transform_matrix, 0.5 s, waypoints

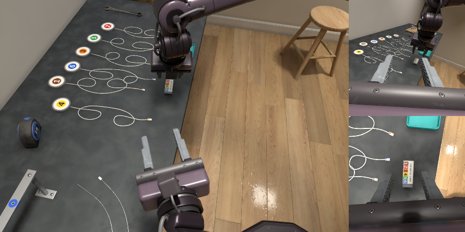R 522 -466 77, 7 -44 -90, -99 -12 -2, 50. L 513 -130 224, 29 -95 -12, -95 -31 11, 50. Camera 485 140 649, 2 -61 -79, -100 -7 4
right matrix: 0.096 -0.993 0.068 0.522 -0.892 -0.116 -0.437 -0.466 0.441 -0.019 -0.897 0.077; gripper: 0.050
left matrix: 0.141 -0.946 0.292 0.513 -0.086 -0.306 -0.948 -0.130 0.986 0.109 -0.125 0.224; gripper: 0.050

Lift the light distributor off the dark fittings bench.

right matrix: -0.002 -1.000 0.003 0.524 -0.906 0.001 -0.424 -0.465 0.424 -0.003 -0.906 0.047
left matrix: 0.106 -0.932 0.346 0.515 -0.086 -0.355 -0.931 -0.149 0.991 0.068 -0.118 0.211
